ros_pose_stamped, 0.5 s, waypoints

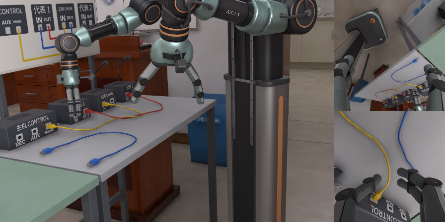R 360 -395 863, 4 7 -100, 24 97 8, 28, tips 0 -23 145, 12 22 147, -12 22 147. L 316 156 999, -7 -36 -93, 93 -36 7, 126, tips 0 75 145, 12 -74 147, -12 -74 147. Base. Camera 765 881 1194, -50 -82 -26, -84 53 -6
right_pose: {position: {x: 0.3600, y: -0.3946, z: 0.8628}, orientation: {x: 0.124, y: 0.991, z: 0.039, w: 0.015}}
right_gripper: {position: 0.0283}
right_thumb: {thumb_x: 0.0000, thumb_y: -0.0233, thumb_z: 0.1455}
right_index: {index_x: 0.0115, index_y: 0.0224, index_z: 0.1466}
right_middle: {middle_x: -0.0115, middle_y: 0.0219, middle_z: 0.1467}
left_pose: {position: {x: 0.3162, y: 0.1563, z: 0.9992}, orientation: {x: 0.814, y: 0.550, z: -0.133, w: 0.131}}
left_gripper: {position: 0.1261}
left_thumb: {thumb_x: 0.0000, thumb_y: 0.0751, thumb_z: 0.1454}
left_index: {index_x: 0.0115, index_y: -0.0741, index_z: 0.1465}
left_middle: {middle_x: -0.0115, middle_y: -0.0741, middle_z: 0.1465}
base: {forward: 0.0000, left: 0.0000, turn_left: 0.000}

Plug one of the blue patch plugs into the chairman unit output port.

right_pose: {position: {x: 0.4768, y: -0.2881, z: 0.8471}, orientation: {x: -0.180, y: 0.984, z: 0.007, w: 0.018}}
right_gripper: {position: 0.0282}
right_thumb: {thumb_x: 0.0000, thumb_y: -0.0236, thumb_z: 0.1452}
right_index: {index_x: 0.0115, index_y: 0.0221, index_z: 0.1465}
right_middle: {middle_x: -0.0115, middle_y: 0.0218, middle_z: 0.1467}
left_pose: {position: {x: 0.3163, y: 0.1569, z: 0.9990}, orientation: {x: 0.814, y: 0.550, z: -0.133, w: 0.132}}
base: {forward: 0.0000, left: 0.0001, turn_left: 0.000}
